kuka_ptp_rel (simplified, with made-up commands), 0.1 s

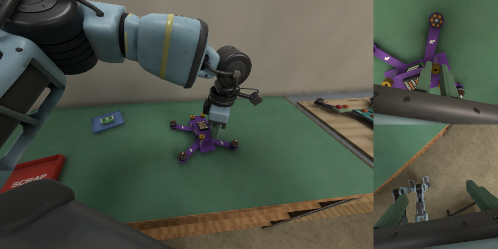R joints 27 122 29 122 128 -90 42, 365 -339 206, 0 0 -100, 0 -100 0, 110. L joints 150 13 -114 90 -61 75 158, 515 31 79, -1 0 -100, -100 -2 1, 16. Torso joints 328. Base. Head 19 44. Camera 217 27 383, 69 24 -69, 33 -95 0

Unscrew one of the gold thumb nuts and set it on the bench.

R: PTP_REL {A1 0.10, A2 -0.07, A3 -0.02, A4 0.06, A5 -0.01, A6 -0.05, A7 0.03}
L: PTP_REL {A1 0.04, A2 0.00, A3 0.01, A4 0.05, A5 0.01, A6 0.01, A7 0.05}
L: GRIP(31.5)
